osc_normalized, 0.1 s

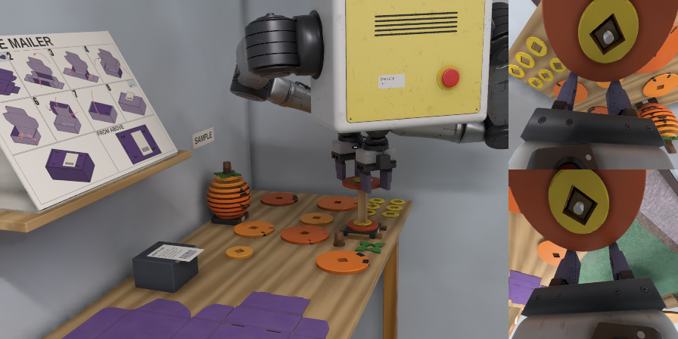R 351 -98 156, -1 0 -100, 18 -98 0, 48. L 488 -73 157, 2 0 -100, -18 98 0, 48. Base. Camera -1084 464 592, 96 -15 -24, -17 -98 -5

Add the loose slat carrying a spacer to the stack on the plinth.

[0.005, 0.000, -0.058, 0.000, 0.000, 0.000, -0.02, -0.003, -0.004, -0.058, 0.000, 0.000, 0.000, -0.02, 0.000, 0.000, 0.000]
